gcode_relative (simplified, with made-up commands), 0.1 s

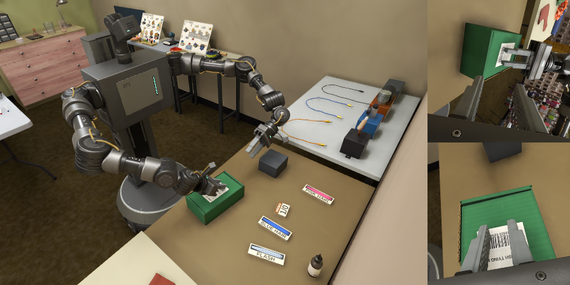R 642 -17 90, 6 76 -64, 100 -9 -1, 24. L 659 157 154, -8 -88 -47, -4 -47 88, 40. Base. Camera 1142 -509 867, -57 54 -62, 71 70 -5

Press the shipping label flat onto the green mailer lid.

T1 G91 G1 X0.3 Y0.8 Z-0.6
